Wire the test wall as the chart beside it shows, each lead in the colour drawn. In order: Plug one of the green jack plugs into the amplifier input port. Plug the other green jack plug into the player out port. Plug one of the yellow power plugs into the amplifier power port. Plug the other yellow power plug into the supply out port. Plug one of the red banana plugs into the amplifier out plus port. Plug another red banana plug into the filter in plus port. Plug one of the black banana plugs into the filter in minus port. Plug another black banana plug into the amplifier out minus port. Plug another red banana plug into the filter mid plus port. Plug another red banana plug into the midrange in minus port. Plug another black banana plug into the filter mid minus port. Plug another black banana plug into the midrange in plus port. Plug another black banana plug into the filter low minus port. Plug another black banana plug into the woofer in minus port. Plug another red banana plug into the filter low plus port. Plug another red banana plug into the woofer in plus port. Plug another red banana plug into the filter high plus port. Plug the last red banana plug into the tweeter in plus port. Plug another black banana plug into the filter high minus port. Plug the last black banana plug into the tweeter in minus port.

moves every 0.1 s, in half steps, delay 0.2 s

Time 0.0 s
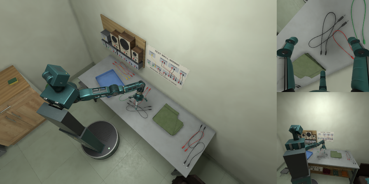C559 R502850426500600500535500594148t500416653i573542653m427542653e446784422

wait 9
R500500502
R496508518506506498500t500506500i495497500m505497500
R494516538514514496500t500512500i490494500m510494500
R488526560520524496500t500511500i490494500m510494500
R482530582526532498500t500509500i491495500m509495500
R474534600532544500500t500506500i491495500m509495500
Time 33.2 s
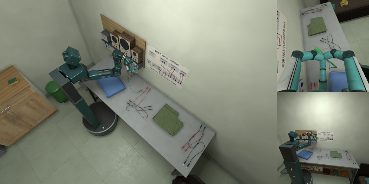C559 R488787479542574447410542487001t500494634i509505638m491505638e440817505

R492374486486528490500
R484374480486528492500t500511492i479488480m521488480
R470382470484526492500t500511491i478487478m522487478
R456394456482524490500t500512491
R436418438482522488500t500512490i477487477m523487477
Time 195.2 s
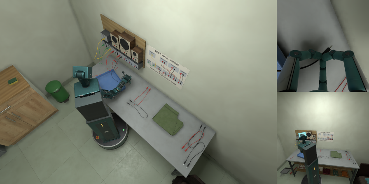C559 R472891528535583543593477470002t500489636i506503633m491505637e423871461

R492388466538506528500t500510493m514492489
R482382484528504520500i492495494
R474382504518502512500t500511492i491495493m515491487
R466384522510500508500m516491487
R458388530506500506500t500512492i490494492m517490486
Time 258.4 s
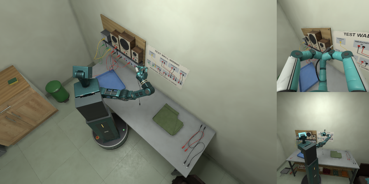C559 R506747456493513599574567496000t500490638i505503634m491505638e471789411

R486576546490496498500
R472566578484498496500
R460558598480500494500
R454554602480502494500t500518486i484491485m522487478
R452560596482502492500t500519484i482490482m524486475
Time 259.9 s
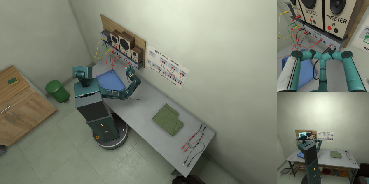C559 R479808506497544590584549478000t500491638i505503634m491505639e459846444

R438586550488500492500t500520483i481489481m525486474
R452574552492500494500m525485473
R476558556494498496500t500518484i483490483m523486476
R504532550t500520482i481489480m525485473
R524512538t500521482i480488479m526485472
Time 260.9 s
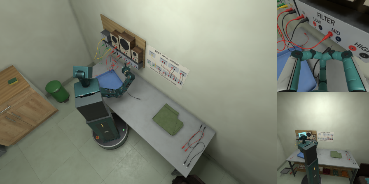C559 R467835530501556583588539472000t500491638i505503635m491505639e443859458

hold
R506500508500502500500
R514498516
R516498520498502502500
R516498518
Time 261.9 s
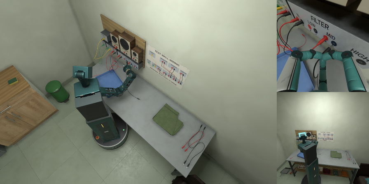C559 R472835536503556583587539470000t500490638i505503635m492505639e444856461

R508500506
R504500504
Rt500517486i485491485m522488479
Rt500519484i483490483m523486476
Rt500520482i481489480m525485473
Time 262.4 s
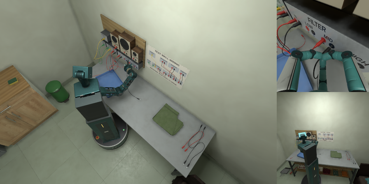C559 R473834537503556583587539470000t500490638i505503635m492505639e445855462

R502500502t500521482i480488479m526485472
R508500506
R512500512
R516500516
R514502516
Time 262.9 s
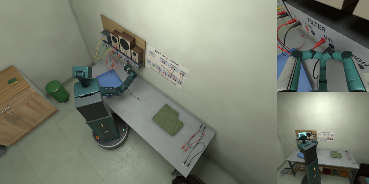C559 R474834538503556583587539470000t500491638i505503635m491505639e445855462

R516502516
R518502518
hold
hold
R506502508
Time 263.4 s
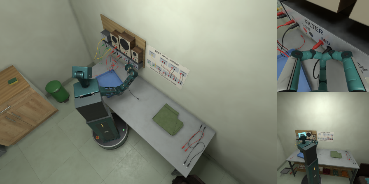C559 R475834540502556583587540471000t500490638i505503635m491505639e447853463

R502502502
R500500498
R496500496
hold
Rt500518484i483490483m523487476
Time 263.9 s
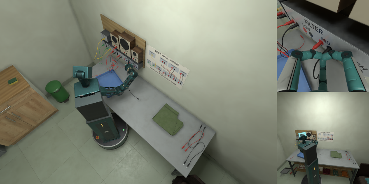C559 R475834540503556583587539470000t500491638i505503635m491505639e446853463

Rt500518485i483490484m523487477
Rt500520483i481489481m525486474
Rt500520482i481489480m525485473
R498500498t500514487i487493487m519489481
R500500498t500501494i500500496m504497492
R500498496t500492498i510506501m493504497
R500494492t500490499i511507502m491505498
R498486480t500490501m491505500
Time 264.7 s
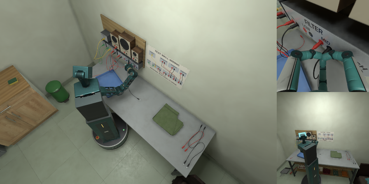C559 R475834540503556583587539470001t500489636i506503634m491505637e446853463

R498478468t500496501m496503501
R500464446
R502452424498504500500t500501500
R518448404490518500500m501500500
R532458392482534500500
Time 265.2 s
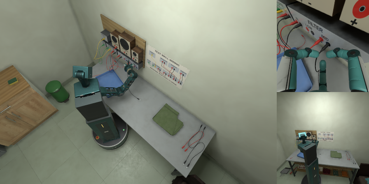C559 R475828531503556583587539470022t500480637i516509636m483510636e448853460

R536494388480542502500
R534532392482544500500
R526564400484542500500
R518584410484542500500
R514598422480544502500
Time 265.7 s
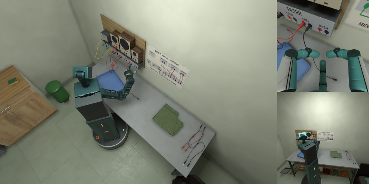C559 R484827502529567568572533438022t500481637i516509636m483510636e453852447

R512604434476546502500
R510608448472548504500
R506608462468550504500
R500600472464548504500
R496592478462544506500
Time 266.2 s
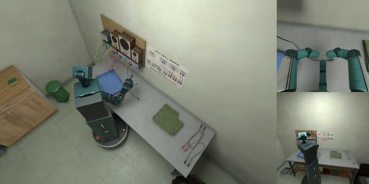C559 R488854483549579537538518409022t500481637i516509636m483510636e438869439

R494586480460544508500
R496584478458544510500
R504584476462538508500
R514584474468530506500
R520570476482516502500
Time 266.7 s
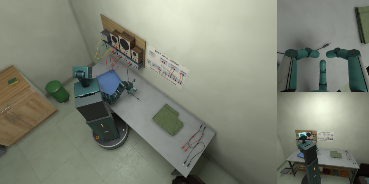C559 R488879475548587486498485401022t500481637i516509636m483510636e422876446

R522550482494506500500
R514528490
R506510498
hold
hold
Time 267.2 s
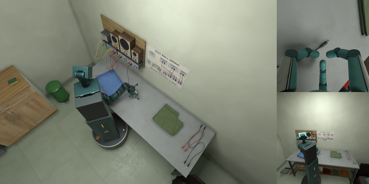C559 R492892469544585471488473404022t500481637i516509636m483510636e417879445

hold
hold
R500498502
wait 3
R506510496
R512524494500502500500
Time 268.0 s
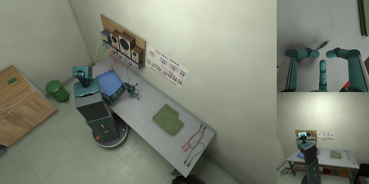C559 R492892470544585471488474404022t500481637i516509636m483510636e417879446

R516534492498504500500
R518536492498504500500
R516534492
R514530490
R512524492
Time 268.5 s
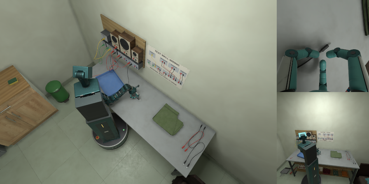C559 R495899468543585469486473405022t500481637i516509636m483510636e417879444

R510518494
R506512494
R504508496
hold
hold
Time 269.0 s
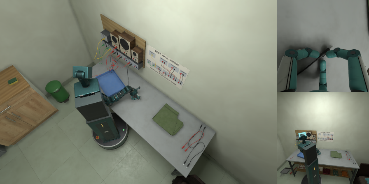C559 R498905466543585469486473405022t500481637i516509636m483510636e416879443

hold
R500502500t500505500i496498500m504498500
hold
R500504500t500505500i496498500m504498500
Rt500504500i496497500m504498500
R498502500t500504500i496498500m504498500
R498504500t500504500i498499500m504498500
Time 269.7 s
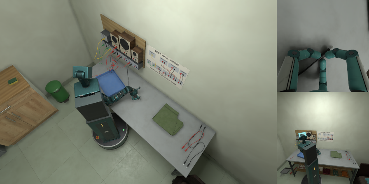C559 R498905466544585469486473405013t500485637i513507636m487508636e416880443

Rt500502500i501500500m504498500
R500504500500502500500t500503497i495497497m504497496
hold
hold
Ri497498499
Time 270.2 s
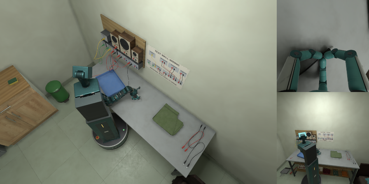C559 R498905466544585469486473405007t500489637i511506636m490506637e416880443

hold
R500500500
R500482500t500504497i499499501m506497495
R500460500m506496495
R500432502504500500500t500505497i498499500m507496495
R500412506508498500500t500505496i497498498m507495494
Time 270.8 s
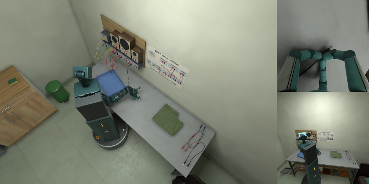C559 R498904466543585469485473405005t500489636i508505634m490506636e416879443

R500396520516496496500t500506496i496498498m508495493
R500388534526496494500t500507496i493496495m509495494
R496384542532492494500t500507495m510494493
R492386546534488492500t500507495i494497496m510494493
R486386548532486490500t500508495i494496496m511494492
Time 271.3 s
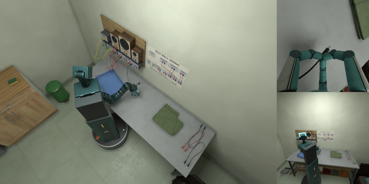C559 R498881471547586481487485402002t500490636i506503633m490506636e426875446

R482390550530484488500t500509494i493496495m511493491
R478392554526482488500i492495494m512493490
R472396558524480488500t500510493m513492489
R466398562522480488500i491495493m514492489
R460404564522478488500t500511492i490494492m514492488
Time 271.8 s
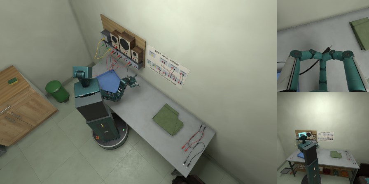C559 R494851485555583512501513401001t500490636i505503633m491505636e438866451

R454410568520478488500t500512492m515491488
R448416572518476490500t500512491i489494491m516491486
R438424576514476492500t500513491i488493490
R432434576512474492500t500513490m517490485
R426442578512474494500t500514490i487492489m518490484
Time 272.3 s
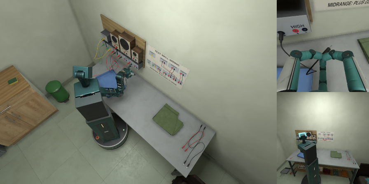C559 R483825503559572538523530407001t500490637i505503634m491505637e446855461

R420448578510472494500t500514489i487492488
R416454580508472494500
R416460578506472494500
R414462578506472492500
R412462578504474490500
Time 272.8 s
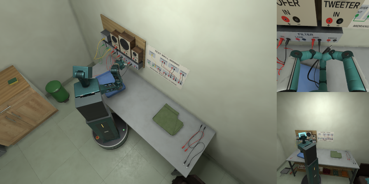C559 R463810524551564557546536419001t500490637i505503634m491505637e443845478

R412462578504474488500
R410462578504474484500
R410462576502474482500
R406464574500474482500
R404470570500474482500
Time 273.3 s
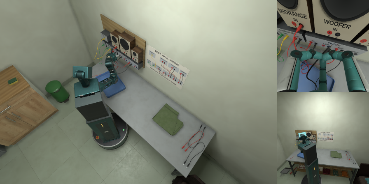C559 R439800545542557571567533434001t500490637i505503634m491505637e428838495

R402480566496472484500
R408506560488464490500
R426534554478458496500t500515488i485491487m519489482
R478550548474466504500t500517486i483490484m521488479
R526552542476476510500t500519484i482489481m523487476
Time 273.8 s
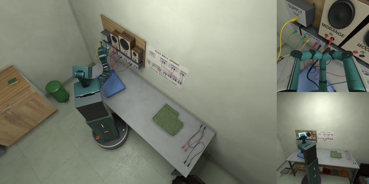C559 R413794564530555578586519453001t500490637i505503634m491505637e410832507

R548536538486488510500i481489480m524486474
R542512534m524486475
R522500520t500517487i484491485m521488480
Rt500515489i486492488m518489483
R500500500500500500500
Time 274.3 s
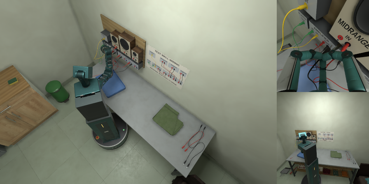C559 R416804575513568572593517467000t500490637i505503634m491505637e416829506

hold
hold
R508500506502502498500
R514500514502504498500
R518502520502506498500
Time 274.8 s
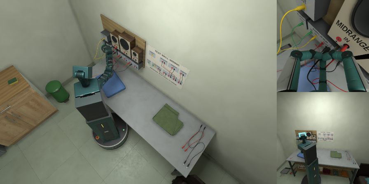C559 R417804576513568572593517467000t500490637i505503634m491505637e417829506

R520502524502506498500
R518502520
R514500516
R510498510
R508498508m519489482
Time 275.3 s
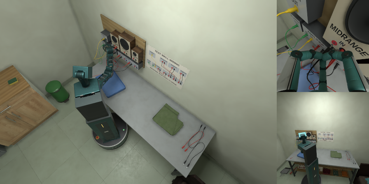C559 R421804581517567572592516464000t500490637i505503634m491505638e417828506

R508500508
R508500508
hold
Rt500516487i485491486m520488481
R502500502t500518485i483490483m522487478
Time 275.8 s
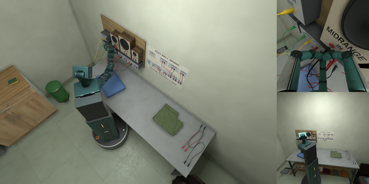C559 R424804584517567572592516464000t500490637i505503634m491505638e418826506

Rt500516487i485491486m520488481
R504500504t500518485i482490483m523487477
R508502508t500520483i480489480m525486474
R512502512
R516502516
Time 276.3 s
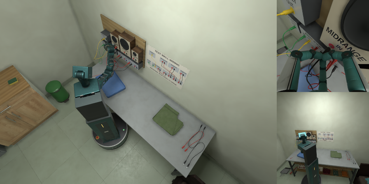C559 R424804584517567572592516464000t500490637i505503634m491505638e418826506

R518502516
R518500516
R520502516
R520504516502502498500
hold
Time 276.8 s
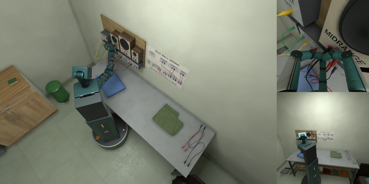C559 R425804585516567572592516464000t500490637i505503634m491505638e419825506

R518504516
hold
R516504512
R508506502
R502506494
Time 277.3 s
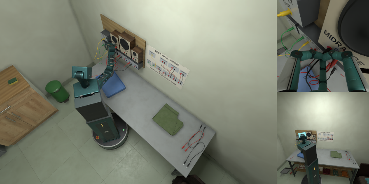C559 R426804586517567573592516464000t500490637i505503634m491505638e419825506

R504506498
R508504504
R512502508
R514504512
R514504512
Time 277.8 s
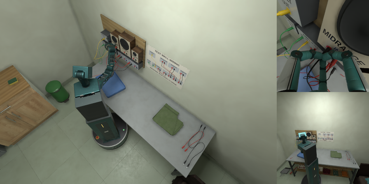C559 R426805586517566573592516464000t500490637i505503634m491505638e419825506

R516504510
hold
hold
R508502506
R502500502
R498500498
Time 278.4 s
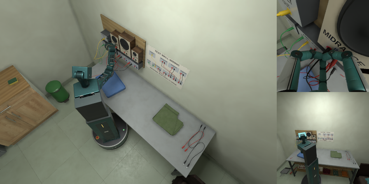C559 R426804586517567573592516464000t500490637i505503634m491505638e419825506

R496500496
hold
Rt500519484i481489481m524486475
R496500496t500520483m524486474
Rt500521482i480488479m525485473
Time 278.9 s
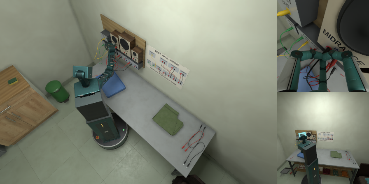C559 R426804586518566573592516463000t500490638i505503634m491505638e419825506

R496500498t500520482
R498498498t500514487i487492486m518489480
Rt500501495i500500496m505497492
R498496496t500491500i510506502m494504498
R498492494t500490500i511507502m492505498
R496482484t500490501m491505501
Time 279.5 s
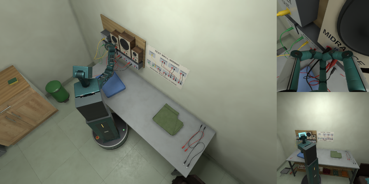C559 R426804586518567572592516463001t500490636i506503633m491505637e419825506

R494474472t500497500m493504501
R492460452i502501501m495503501
R494448432498502504500m499501501
R516456410498506514500m502499500
R544476396498512524500
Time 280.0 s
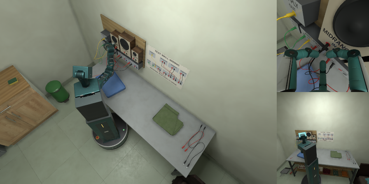C559 R424797578517566573592516463024t500480637i516509636m481511637e420823506

R564498390498516530500
R570512390498518530500
R568522390498518530500
R564524392498518528500
R562528390498520526500
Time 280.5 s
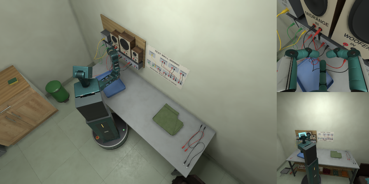C559 R437794550512570570581535452022t500481637i516509637m483510636e437825496

R562530388498520526500
R562530388500522526500
R560530388500524526500
R556530388500524526500
R554530388500524526500
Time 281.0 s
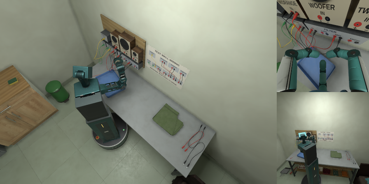C559 R454802521508572569560552439022t500481637i516509637m483510636e454834472

R554532386502526524500
R554530386502526524500
R552530386502526526500
R550530388502526526500
R546530394502526524500
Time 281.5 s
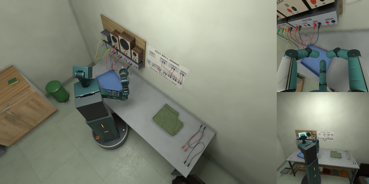C559 R468810491507573568531563429022t500481637i516509637m483510636e460844441

R538526404502524520500
R530520426502520516500
R522514448502516512500
R512506472
hold
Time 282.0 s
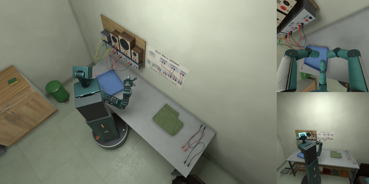C559 R478816467508572569504569428022t500481637i516509637m483510636e456850419

hold
hold
B499500504
B495500514
B489500528
